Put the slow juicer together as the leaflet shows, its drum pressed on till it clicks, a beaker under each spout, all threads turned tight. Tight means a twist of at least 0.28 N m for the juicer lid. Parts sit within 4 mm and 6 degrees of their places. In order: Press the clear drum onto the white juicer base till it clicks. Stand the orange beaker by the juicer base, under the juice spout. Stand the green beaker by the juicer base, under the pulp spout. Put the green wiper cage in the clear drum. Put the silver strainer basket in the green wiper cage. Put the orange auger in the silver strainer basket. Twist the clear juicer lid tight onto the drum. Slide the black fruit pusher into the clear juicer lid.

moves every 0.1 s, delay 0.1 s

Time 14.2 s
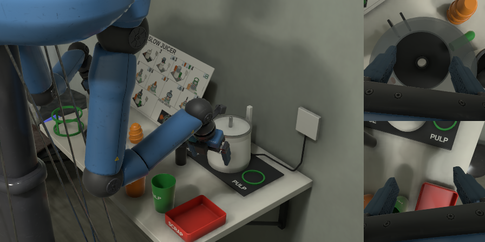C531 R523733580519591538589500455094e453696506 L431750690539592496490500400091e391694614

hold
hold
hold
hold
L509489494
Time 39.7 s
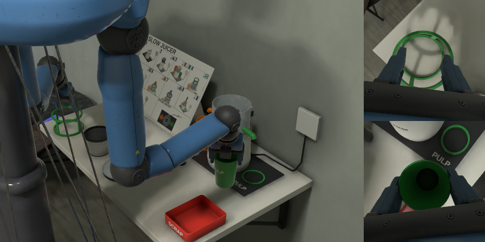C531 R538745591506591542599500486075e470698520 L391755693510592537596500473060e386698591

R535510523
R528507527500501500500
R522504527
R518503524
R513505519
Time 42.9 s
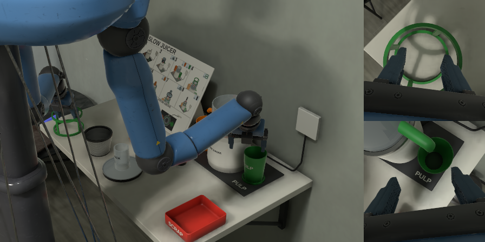C531 R550736598509590542598500481088e483696529 L391764692510592537596500473060e386698591

R455496481500503501500
R455497482500504501500
R455498483500503500500
R455499483500503500500
R456499483500503501500
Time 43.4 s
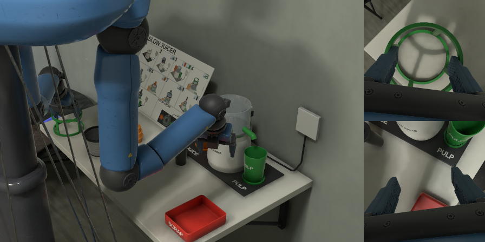C531 R523734587511591541596500474088e458697510 L391764692510592537596500473085e386698591

R458499483500502501500
R466499486500501500500
R475499490500501500500
R487500496
R497500499
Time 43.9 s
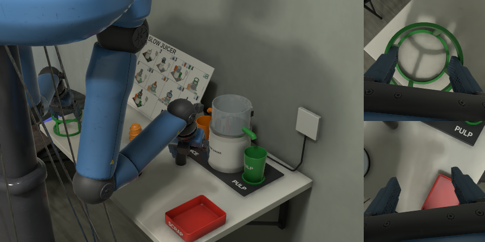C531 R507733580512591541596500471088e449693497 L391764692510592537596500473085e386698591

hold
hold
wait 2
R500500501
R499500501
hold
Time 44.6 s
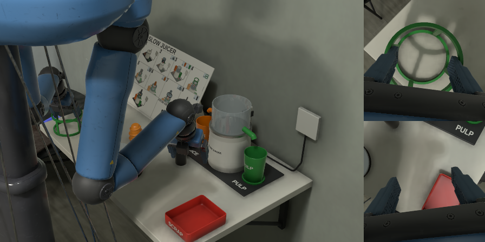C531 R507733580512591541596500471088e449693496 L391764692510592537596500473085e386698591

hold
hold
L500491500
L501480500
L505470499500502500500
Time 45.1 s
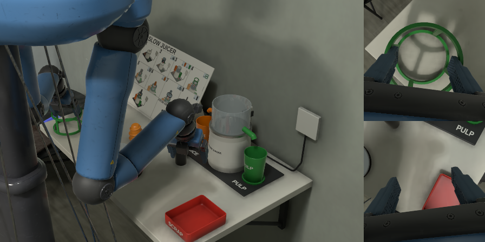C531 R507733580512591541596500471088e449693496 L391760692510592537596500473085e386698590

L508466497500504500500
L511472496500505500500
L512482495500504500500
L508491497
hold
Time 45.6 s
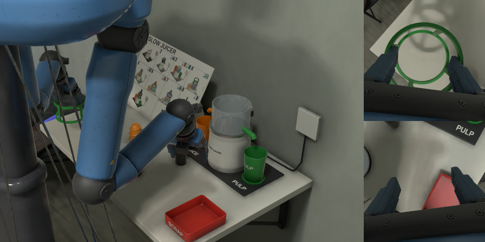C531 R507733580512591541596500471088e449693496 L396748690512592537594500467085e386698588

hold
hold
hold
L511491496500504500500
L524483491500507500500
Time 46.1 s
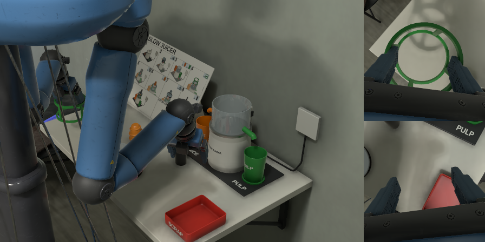C531 R506733580512591541596500471088e449693496 L397747690513592536594500466085e386698589

L536478487500510500500
L544476484500513500500
L547476482500515499500
L549478481500516499500
L549479481500518500500
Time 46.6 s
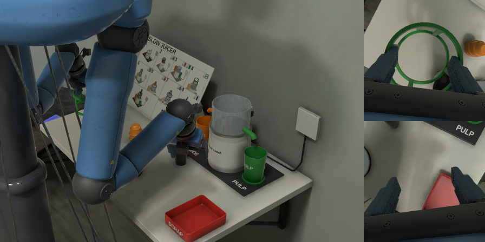C531 R507733580512591541596500471088e449693496 L419735681521592533584500446085e386698587

L549479482500519500500
L548480483499519499500
L547481482499519499500
L546481482500519499500
L545481483500519499500
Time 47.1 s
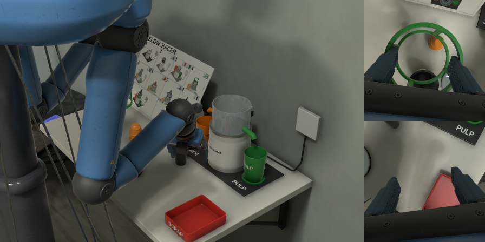C531 R507733580512591541596500471088e449693496 L445724671531592524560501420085e388698593

L543481483500519500500
L543481483500519500500
L543481483500518499500
L542482483499518499500
L542482483499519500500
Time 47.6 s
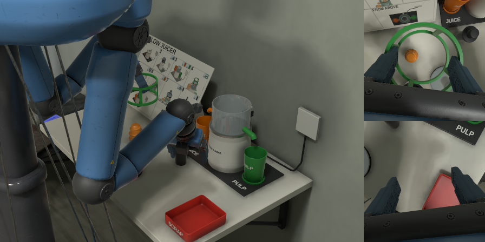C531 R507733580512591541596500471088e449693496 L472713661538592510525500403085e400696604

L543481483500519500500
L544481482500519499500
L544481482500518499500
L544480482500518500500
L545480482500519500500
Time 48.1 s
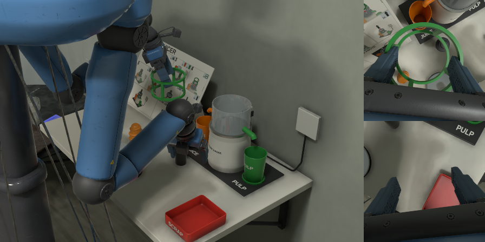C531 R507733580512591541596500471088e449693496 L493704652539592498493501400085e414691611

L547481481500518499500
L548481480500517499500
L548482481500516500500
L548484481500515500500
L549488480500514499500
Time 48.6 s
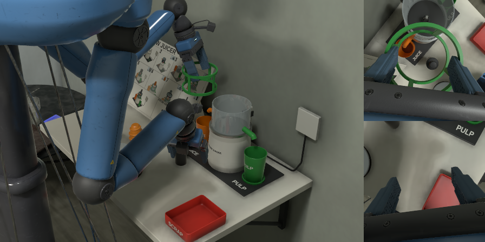C531 R507733580512591541596500471088e449693496 L520694642536592485460501408085e435679616

L549494481500512499500
L543507484500510499500
L535518487500508500500
L520523492500505500500
L506521498
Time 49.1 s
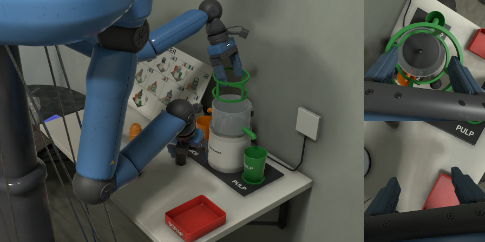C531 R507733580512591541596500471088e449693496 L543698632531592478442500419085e453663616

L499514501500500499500
hold
hold
hold
hold
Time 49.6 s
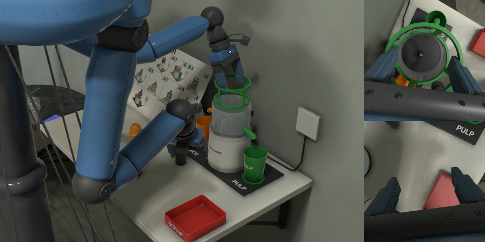C531 R506733580512591541596500471088e449693496 L543701632532592477442500419085e452664616

L501505500
L501511500501500501500
L500513500
L500513500
L499517500
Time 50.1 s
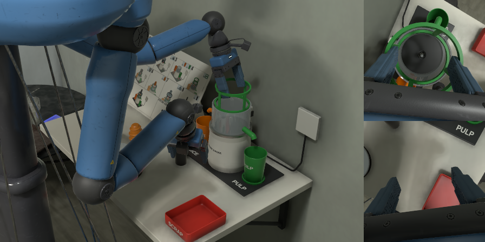C531 R507733580512591541596500471088e449693496 L544706632531592478442501419085e452664615

L499521500
L500526500
L500528500
L500525500
L500521500
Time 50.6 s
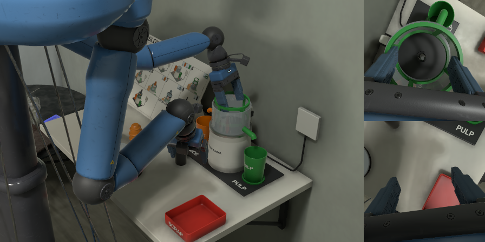C531 R507733580512591541596500471088e449693496 L543719632531593478442500419085e451665615

L500515500
L499511499
L499506500
L499503500
hold
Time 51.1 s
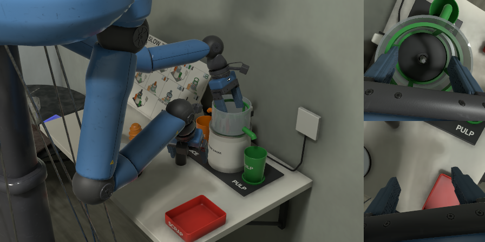C531 R506733580512591541596500471088e449693496 L544725632532592478442501419085e451665615

hold
L499503500500500500490
L499503500500500500490
L499503500500500500490
hold
L500502500500500500495
hold
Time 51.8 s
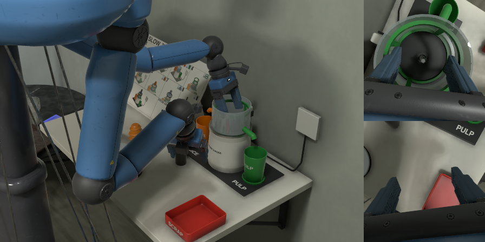C531 R506733580512591541596500471088e449693496 L543726632531592478442500419075e451665615

hold
hold
hold
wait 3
L500488501
L499474501
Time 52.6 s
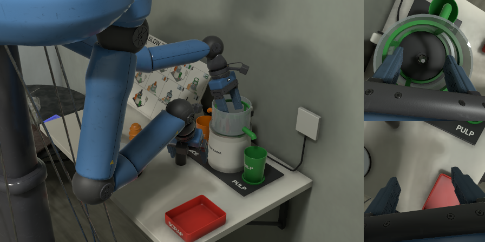C531 R506733580512591541596500471088e449693496 L543726632531592477442500419070e451665615

L496463501501498500500
L488460502500496500500
L472470504500493500500
L457485507500489500480
L449498508500487501500
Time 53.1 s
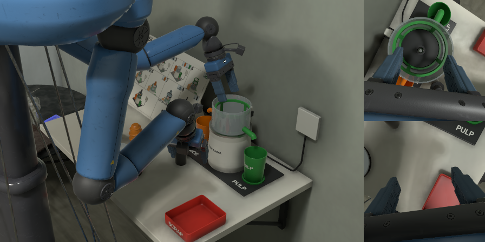C531 R507733580512591541596500471088e449693496 L537709633533592480447501415070e446671614

L448507509500486501500
L449513509500484501500
L450515509499483501500
L452516509499482501500
L453516509500482501500
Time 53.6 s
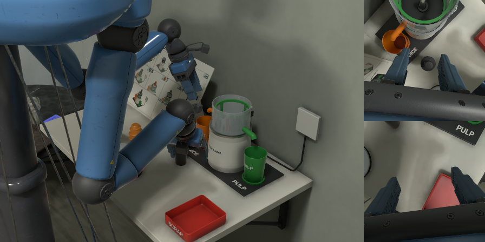C531 R507733580512591541596500471088e449693496 L510712638537593490473500404050e423688609

L454516508500482501500
L455516508500482501500
L457516508500482501500
L457516508500482501500
L457516507500483501500
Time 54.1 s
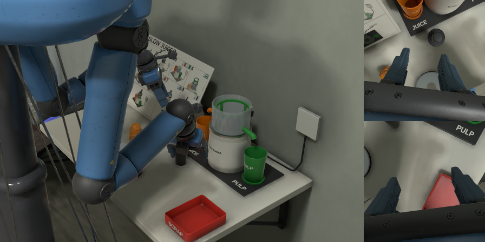C531 R507733580512591541596500471088e449693496 L485720643537593503507500400050e402696599

L457516508500483501500
L455517508500482501500
L454517508500482501500
L453518508500482500500
L452520508500483500500
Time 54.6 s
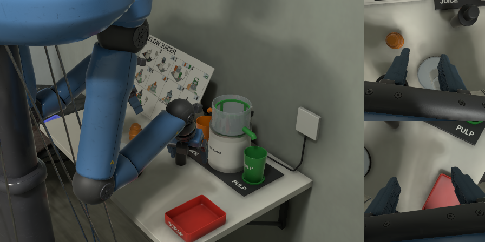C531 R507733580512591541596500471088e449693496 L460730647533593514540500409050e384698587

L451521508500484501500
L453523508500485501500
L456527507500486501500
L461531506500488501500
L474530504500492501500
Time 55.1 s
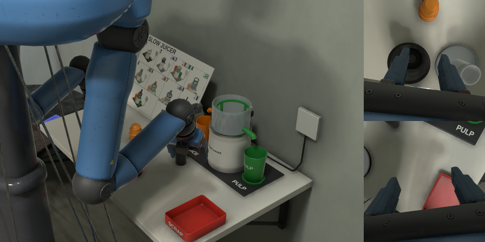C531 R506733580512591541596500471088e449693496 L434742652527594523566499425050e375696571

L487526502501495501500
L495515501
hold
L500500500500500500500
hold
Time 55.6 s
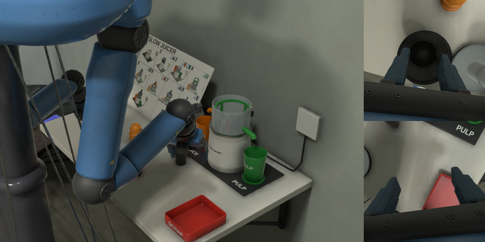C531 R507733580512591541596500471088e449693496 L426753653524594526572500431050e374695567

L500501500
L500510498
L500519497
L500520497
L500516499500500500520
L500509500
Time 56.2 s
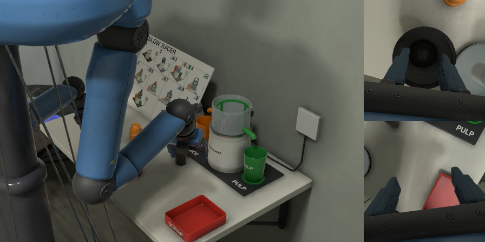C531 R507733580512591541596500471088e449693496 L426759652524594525572500431050e374695567

hold
L500500500
hold
hold
hold
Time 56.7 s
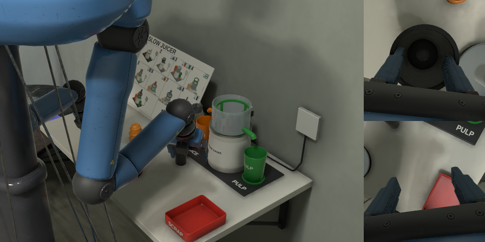C531 R507733580512591541596500471088e449693496 L426762652524594526572500431067e374695567

hold
L500491500
L501480500
L504470500500501500500
L507466499500503500500
L509472499500503500500
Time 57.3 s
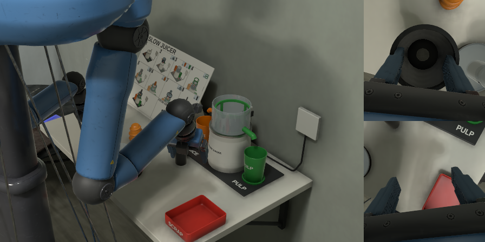C531 R507733580512591541596500471088e449693496 L428750652524594525571500429067e374695567

L510481499500503500500
L507491499
L502497500
hold
hold
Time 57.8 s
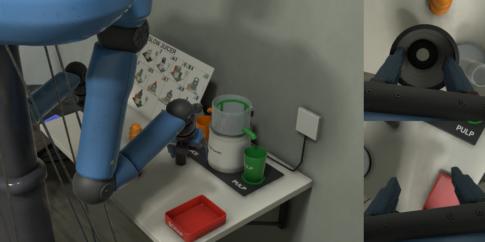C531 R507733580512591541596500471088e449693496 L430745651525594524569500428067e374695569

L511490499500503500500
L523480497500506500500
L534474496500508500500
L541471495500510500500
L546470494500512499500
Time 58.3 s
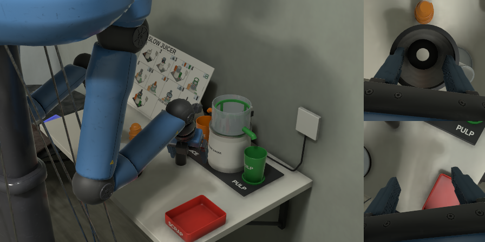C531 R506733580512591541596500471088e449693496 L442736650527594522562501421067e375696575

L547472493499514499500
L547472493499514500500
L547472493500513500500
L547472492500513499500
L547472492500512499500
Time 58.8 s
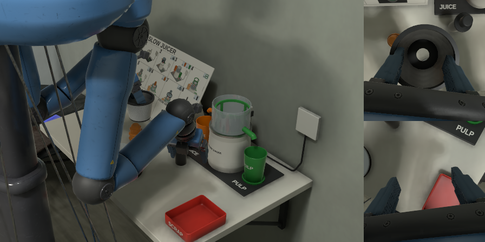C531 R507733580512591541596500471088e449693496 L468721646532594514540500408067e389698591

L546473492500512499500
L546472492500512499500
L547472492500511499500
L547473492500511500500
L547474492500510500500
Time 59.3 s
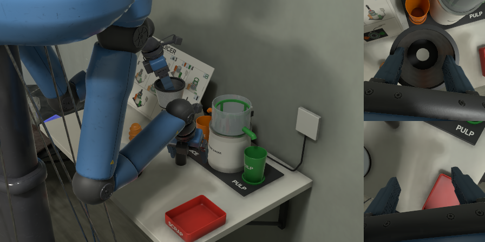C531 R507733580512591541596500471088e449693496 L496704641535594506517500401067e416692605

L548475491500509499500
L548477491500507499500
L549479491500506499500
L550483491500506499500
L551489491500505500500
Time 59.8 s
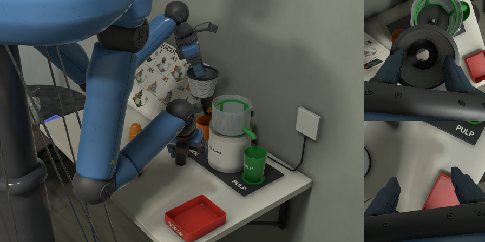C531 R507733580512591541596500471088e449693496 L521693637536593502504500400067e434682609

L549501492500504500500
L544514494500503499500
L528530496500502499500
L511542499
L501544500
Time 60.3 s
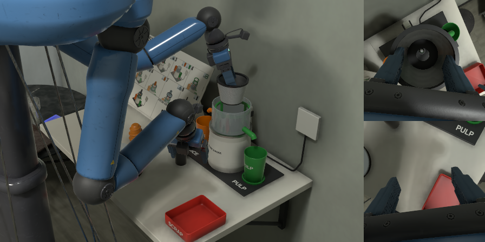C531 R507733580512591541596500471088e449693496 L543704633535594499497500400067e449670609

L499538501
L498531500
L499523500
L500512500
hold
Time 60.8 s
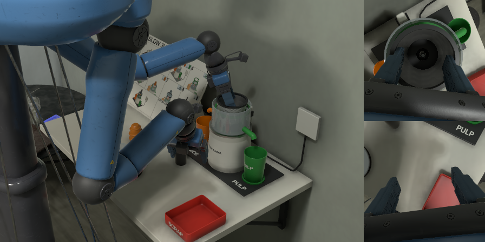C531 R507733580512591541596500471088e449693496 L543718633536593499497500400067e446673609

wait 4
L499499500
hold
hold
L500505500501501500500
L500510499
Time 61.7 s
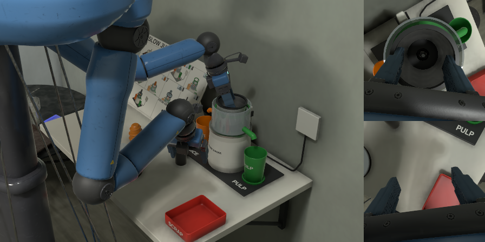C531 R507733580512591541596500471088e449693496 L542719633536593499497500400067e446673609

L500512499501500500500
L500510500
L500505500
L499502500
hold
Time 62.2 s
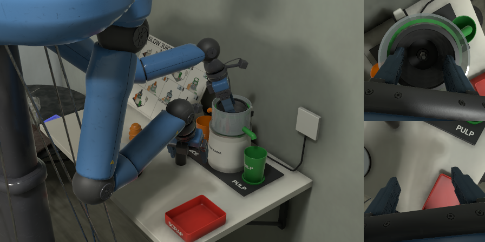C531 R506733580512591541596500471088e449693496 L543723633536593500497501400067e445673608

hold
L499502500500500500490
L499502500500500500490
L499502500500500501490
hold
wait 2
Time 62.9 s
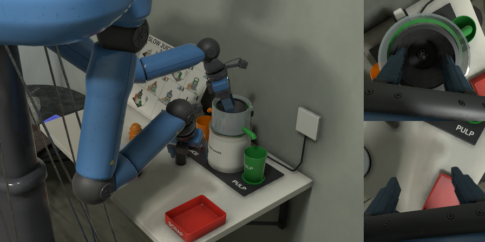C531 R507733580512591541596500471088e449693496 L542723633536593500497501400057e445673608

hold
hold
hold
L500485500500500500497
L499471500500500500497
L491465504500498499500
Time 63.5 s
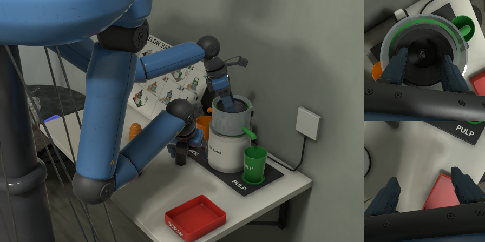C531 R507733580512591541596500471088e449693496 L542719633536593500497501400057e446673608

L480467508500496500500
L466479514500495500500
L455495520500493500512
L451508522499492500500
L451516522499491500500
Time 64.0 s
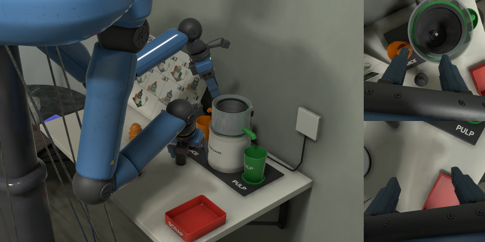C531 R507733580512591541596500471088e449693496 L523709641537593504508501400054e433682609

L453521521500490500500
L454522520500490500500
L454523519500489500500
L455524519500489500500
L456525520500489500500
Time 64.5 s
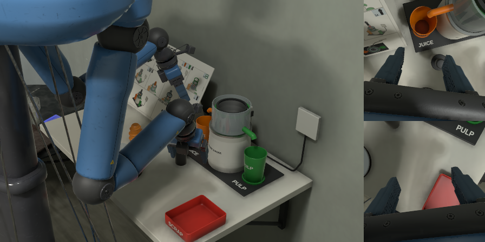C531 R507733580512591541596500471088e449693496 L498722652536593511528500404066e413693606

L456525520500489500500
L456525520500489500500
L456526519500490500500
L457527519500490500500
L458529518500491500500
